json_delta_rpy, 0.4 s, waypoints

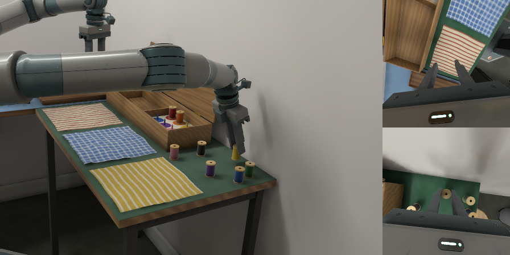R 808 -324 820, 34 0 -94, -1 -100 0, 30. L 545 265 954, 0 0 -100, -87 -49 0, 54. Base. Camera -29 -1290 1382, 52 77 -37, 84 -53 8

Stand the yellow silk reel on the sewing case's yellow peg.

{"right": {"position": {"x": -12.1, "y": 4.8, "z": 66.6}, "rotation": {"roll": 0.0, "pitch": 0.1, "yaw": 0.0}, "grip": 0.22}, "left": {"position": {"x": -0.2, "y": 0.3, "z": 0.1}}}
